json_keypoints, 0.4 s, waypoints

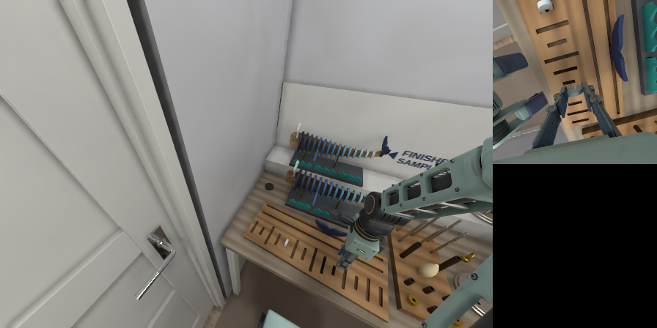R 351 -12 87, 0 -1 -100, 100 -8 0, 33. Base. Camera -4 173 699, 69 34 -64, 44 -90 0
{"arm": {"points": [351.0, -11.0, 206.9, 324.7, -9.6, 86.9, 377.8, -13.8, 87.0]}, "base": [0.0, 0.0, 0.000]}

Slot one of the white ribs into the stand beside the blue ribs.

{"arm": {"points": [486.8, -53.1, 291.8, 464.7, -52.5, 171.9, 508.4, -54.4, 171.8]}, "base": [-0.1, 0.0, 0.000]}
